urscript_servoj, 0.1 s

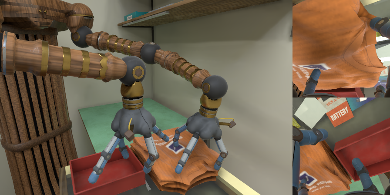R joints 39 88 -103 100 86 -77 -101, 684 -152 1026, 0 0 -100, -95 30 0, 80, tips 0 -50 179, 146 0 158, 0 50 179, -146 0 157. L joints 10 78 -97 45 92 -86 -154, 818 76 954, -18 3 -98, 97 -17 -19, 155, tips 0 85 179, 146 0 157, 0 -90 179, -146 0 157. Torso joints 452. Base. Camera 969 -572 1377, -48 83 -28, 87 49 -3
servoj([0.6722, 1.5332, -1.7997, 1.7412, 1.4927, -1.3508, -1.7577]) # right
rq_move(151) # right
set_thumb([0.000, -0.050, 0.179]) # right
set_index([0.146, 0.000, 0.158]) # right
set_middle([0.000, 0.050, 0.179]) # right
set_ring([-0.146, 0.000, 0.157]) # right
servoj([0.1660, 1.3647, -1.6999, 0.7799, 1.5970, -1.4989, -2.6934]) # left
rq_move(53) # left
set_thumb([0.000, 0.085, 0.179]) # left
set_index([0.146, 0.000, 0.157]) # left
set_middle([0.000, -0.090, 0.179]) # left
set_ring([-0.146, 0.000, 0.157]) # left
set_torso([0.452])
set_base([0.000, 0.000, 0.0000])

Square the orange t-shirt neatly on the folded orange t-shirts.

servoj([0.6711, 1.5333, -1.7991, 1.7385, 1.4941, -1.3515, -1.7596]) # right
servoj([0.1330, 1.3562, -1.6983, 0.7108, 1.6090, -1.5188, -2.7310]) # left
rq_move(32) # left
set_thumb([0.000, 0.101, 0.177]) # left
set_ring([-0.147, 0.000, 0.157]) # left
